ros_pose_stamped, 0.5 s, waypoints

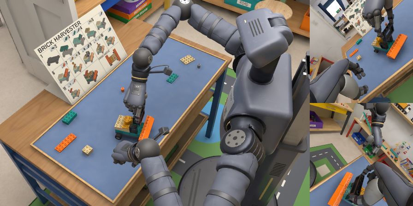R 442 48 902, 0 0 -100, 1 100 0, 38, tips 15 10 125, 15 82 125, 6 45 63, -10 42 56, -22 42 51. L 423 248 880, -1 0 -100, -90 43 1, 23, tips 15 -28 125, 23 -66 125, 6 -66 125, -10 -41 66, -21 -40 59. Base. Camera 191 772 1859, 17 -63 -76, -97 -25 0
right_pose: {position: {x: 0.4423, y: 0.0481, z: 0.9024}, orientation: {x: -0.005, y: -1.000, z: 0.002, w: 0.001}}
right_gripper: {position: 0.0385}
right_thumb: {thumb_x: 0.0150, thumb_y: 0.0101, thumb_z: 0.1245}
right_index: {index_x: 0.0148, index_y: 0.0824, index_z: 0.1254}
right_middle: {middle_x: 0.0061, middle_y: 0.0447, middle_z: 0.0627}
right_ring: {ring_x: -0.0099, ring_y: 0.0420, ring_z: 0.0562}
right_little: {little_x: -0.0219, little_y: 0.0423, little_z: 0.0509}
left_pose: {position: {x: 0.4235, y: 0.2481, z: 0.8803}, orientation: {x: 0.534, y: -0.845, z: -0.001, w: 0.003}}
left_gripper: {position: 0.0230}
left_thumb: {thumb_x: 0.0151, thumb_y: -0.0277, thumb_z: 0.1245}
left_index: {index_x: 0.0234, index_y: -0.0658, index_z: 0.1249}
left_middle: {middle_x: 0.0062, middle_y: -0.0655, middle_z: 0.1252}
left_ring: {ring_x: -0.0101, ring_y: -0.0406, ring_z: 0.0660}
left_little: {little_x: -0.0211, little_y: -0.0395, little_z: 0.0594}
base: {forward: 0.0000, left: 0.0000, turn_left: 0.000}

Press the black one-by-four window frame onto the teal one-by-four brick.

right_pose: {position: {x: 0.4412, y: 0.0499, z: 0.8889}, orientation: {x: -0.003, y: -1.000, z: 0.001, w: 0.001}}
right_gripper: {position: 0.0230}
right_thumb: {thumb_x: 0.0172, thumb_y: 0.0368, thumb_z: 0.1204}
right_index: {index_x: 0.0174, index_y: 0.0556, index_z: 0.1205}
right_middle: {middle_x: 0.0061, middle_y: 0.0447, middle_z: 0.0626}
right_ring: {ring_x: -0.0104, ring_y: 0.0415, ring_z: 0.0569}
right_little: {little_x: -0.0215, little_y: 0.0423, little_z: 0.0507}
left_pose: {position: {x: 0.4235, y: 0.2473, z: 0.8808}, orientation: {x: 0.534, y: -0.845, z: -0.001, w: 0.002}}
left_gripper: {position: 0.0231}
left_thumb: {thumb_x: 0.0153, thumb_y: -0.0277, thumb_z: 0.1245}
left_index: {index_x: 0.0234, index_y: -0.0658, index_z: 0.1250}
left_middle: {middle_x: 0.0063, middle_y: -0.0652, middle_z: 0.1251}
left_ring: {ring_x: -0.0102, ring_y: -0.0403, ring_z: 0.0655}
left_little: {little_x: -0.0215, little_y: -0.0395, little_z: 0.0588}
